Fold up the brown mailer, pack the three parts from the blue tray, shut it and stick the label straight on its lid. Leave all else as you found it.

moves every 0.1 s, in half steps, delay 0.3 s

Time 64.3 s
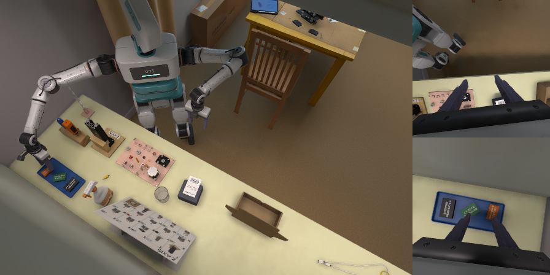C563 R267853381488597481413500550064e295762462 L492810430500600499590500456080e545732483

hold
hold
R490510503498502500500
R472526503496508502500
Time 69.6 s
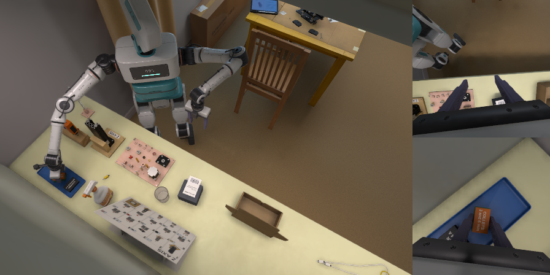C563 R275877373468595494482500598048e315778440 L492810430500600499590500456080e545732483

R521450489502476500500
R539466478502454500500
R554486467500432500500
R564498465500424500500
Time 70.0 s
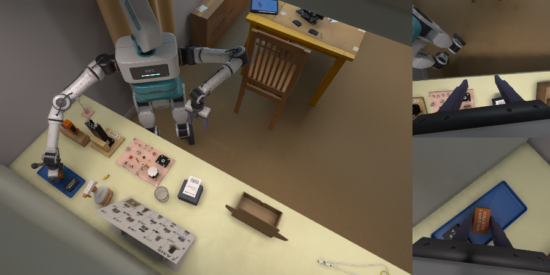C563 R276871372468595493478500598048e311773442 L492810430500600499590500456080e545732483

R562502465500426500500
R551514471500440498500
R535528480500458498500
R519530489500478500500
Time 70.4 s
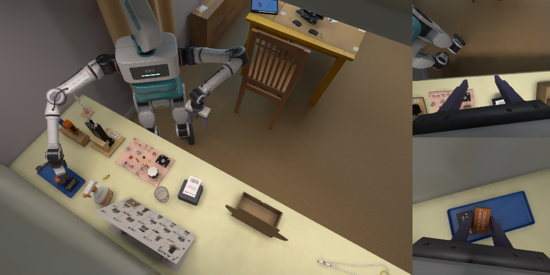C563 R287867366474594480437499578048e307768446 L492810430500600499590500456080e545732483

R506524498500492500516
R502514500
hold
hold
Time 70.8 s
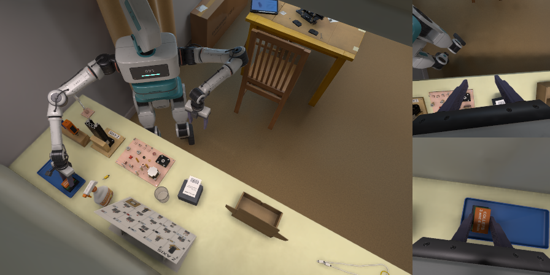C563 R295872361482595473415499553048e308771445 L492810430500600499590500456080e545732483

hold
hold
hold
hold
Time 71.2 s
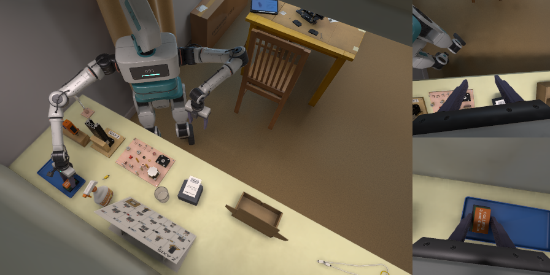C563 R295873361483595472414500552064e308772445 L492810430500600499590500456080e545732483

R500514500
R500528500500500500488
R500522500
hold
hold
